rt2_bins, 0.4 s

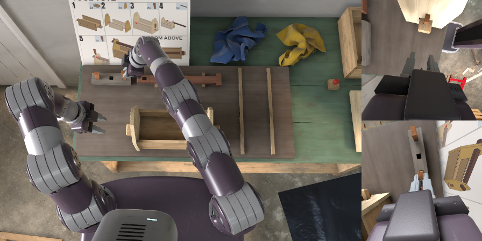R 565 158 890, 0 42 -91, 100 0 0, 11. L 356 234 922, -1 -41 -91, -100 0 1, 34. Base. Camera -7 -58 2192, 29 1 -96, 1 -100 -1

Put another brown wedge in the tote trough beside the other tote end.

0 142 78 147 124 130 117 255 128 128 128 128 128 128 163 128 128 128
